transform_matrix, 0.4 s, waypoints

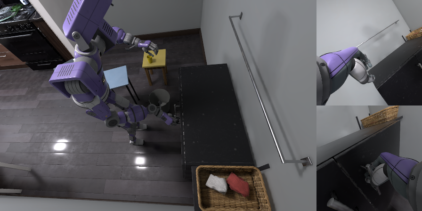R 515 -128 699, 69 33 -64, 44 -90 0, 0, tips 15 39 123, 23 52 125, 5 55 125, -12 59 121. L 358 282 989, 57 -22 -79, -74 26 -62, 28, tips 15 -25 124, 21 -68 125, 4 -68 125, -13 -69 122. Base. Camera 544 -645 1750, -15 52 -84, 99 4 -15
right matrix: 0.578 0.436 0.690 0.515 0.284 -0.900 0.331 -0.128 0.765 0.005 -0.644 0.699; gripper: 0.000; thumb: 0.015 0.039 0.123; index: 0.023 0.052 0.125; middle: 0.005 0.055 0.125; ring: -0.012 0.059 0.121
left matrix: -0.343 -0.743 0.575 0.358 -0.939 0.260 -0.224 0.282 0.017 -0.617 -0.787 0.989; gripper: 0.028; thumb: 0.015 -0.025 0.124; index: 0.021 -0.068 0.125; middle: 0.004 -0.068 0.125; ring: -0.013 -0.069 0.122
base: 0.000 0.000 0.000

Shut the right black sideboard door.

right matrix: 0.578 0.437 0.689 0.515 0.283 -0.899 0.333 -0.130 0.766 0.002 -0.643 0.699; gripper: 0.038; thumb: 0.015 0.021 0.124; index: 0.021 0.077 0.125; middle: 0.004 0.072 0.125; ring: -0.013 0.072 0.122
left matrix: -0.343 -0.743 0.575 0.358 -0.939 0.261 -0.223 0.282 0.016 -0.616 -0.787 0.989
